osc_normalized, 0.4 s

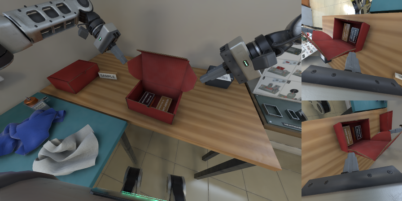R 429 -125 186, 17 62 -76, 19 74 64, 0. L 511 193 185, -16 -62 -77, 19 74 -64, 0. Base. Head 9 48. Camera 117 13 391, 66 10 -74, 16 -99 0

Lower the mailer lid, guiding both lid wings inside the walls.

[0.152, 0.201, 0.033, 0.000, 0.000, 0.000, 1.00, 0.033, -0.250, 0.034, 0.000, 0.000, 0.000, 1.00, 0.000, 0.000, 0.000, 0.000, 0.000]
